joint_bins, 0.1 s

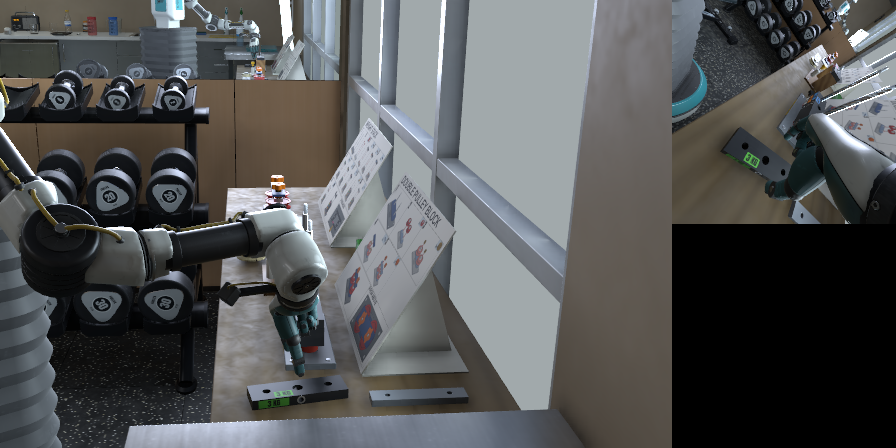R joints 9 51 80 85 -77 -84, 418 -465 79, 16 -6 -99, 35 94 0, 48, tips 15 4 124, 15 90 126, 6 44 74, -10 40 66, -21 39 59. Torso joints 447. Base. Camera -214 -1430 661, 57 77 -30, 81 -59 2

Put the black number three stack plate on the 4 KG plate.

133 121 118 122 126 120 127 128 128 128 128 128 128 128 128 128 128 128 128 128 128 128 128 128 128 128
